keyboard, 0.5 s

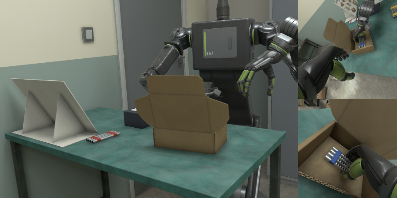R 132 380 1089, 0 100 0, -47 0 -88, 52, tips 15 12 125, 21 80 125, 4 78 125, -12 77 122, -27 74 109. L 341 186 956, 0 100 0, 99 0 -15, 60, tips 15 -9 124, 21 -84 125, 4 -84 125, -12 -85 122, -28 -87 110. Base. Camera 399, -1 19 98, 100 6 0

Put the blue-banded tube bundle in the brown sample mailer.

R> f2 z8 thumb 0 -30 4 index 0 17 2 middle 0 13 2 ring 0 8 1 little 0 5 0
